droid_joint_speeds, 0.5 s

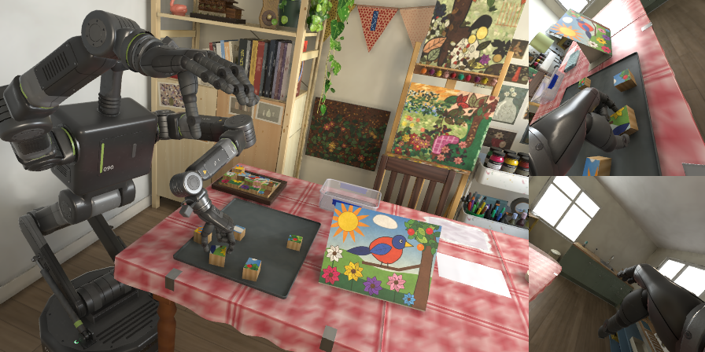R joints 140 26 -92 41 -90 50 -172, 749 -245 551, 63 8 -77, 76 15 63, 96, tips 15 -12 123, 21 106 124, 4 106 125, -13 107 122, -28 104 102. L joints 113 12 -108 99 67 -93 125, 534 33 46, 0 -1 -100, -80 -60 1, 32, tips 15 -14 124, 15 -79 126, 6 -44 74, -10 -40 66, -21 -39 59. Torso joints 156. Base. Camera 1106 -657 702, -49 77 -41, 80 58 12

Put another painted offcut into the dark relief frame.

[0.00, 0.00, 0.00, 0.00, 0.00, 0.00, 0.00, 0.00, 0.000, 0.000, 0.000, 0.000, 0.000, 0.000, 0.000, 0.000, 0.000, 0.000, 0.000, 0.000, 0.000, 0.000, 0.000, -0.01, 0.00, -0.01, 0.00, -0.01, 0.01, 0.00, 0.89, 0.002, -0.035, -0.006, 0.004, 0.035, -0.006, 0.002, 0.001, -0.005, 0.000, 0.000, -0.006, 0.001, -0.002, -0.006, 0.000, 0.000, 0.000, 0.000]
